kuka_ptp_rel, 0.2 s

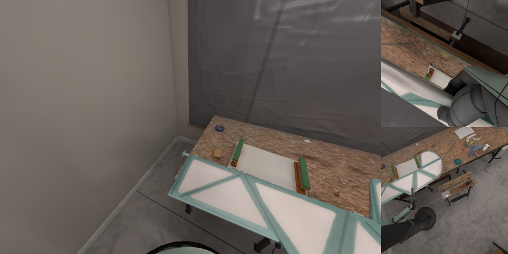R joints 115 -9 114 70 -77 114, 120 -482 1154, 65 -67 37, 30 -22 -93, 11, tips 19 47 147, 27 76 151, 4 77 152, -17 76 147. Torso joints 824. Base. Head -8 37. Camera 117 -14 1818, 79 -11 -61, -14 -99 0

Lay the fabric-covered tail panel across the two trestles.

PTP_REL {A1 0.11, A2 0.04, A3 -0.05, A4 0.06, A5 -0.09, A6 -0.01}
GRIP(0.0)
SET_base({forward 7.5, left 0.0, turn_left -0.54})
